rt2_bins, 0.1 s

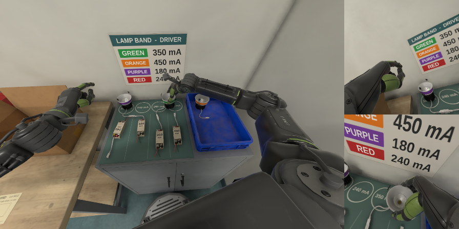R 611 -188 994, 15 40 -91, 94 -34 1, 73, tips 14 6 124, 21 98 126, 4 89 125, -12 91 121, -28 92 108. L 549 160 1127, 63 -32 -71, -75 0 -67, 0, tips 33 -78 95, 29 -110 122, 5 -40 64, -10 -38 59, -22 -37 54. Base. Head -20 48. Camera 98 -26 1444, 63 -22 -75, -34 -94 0

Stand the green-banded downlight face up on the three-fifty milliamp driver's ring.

0 133 136 128 128 128 140 101 128 128 128 128 128 128 128 128 128 128 128 128 128 128 128 128 128 128 128 128 128 255 128 128 128 128 128 128 128 128 128 128 128 128 128 128 128 128 128 128 128 128
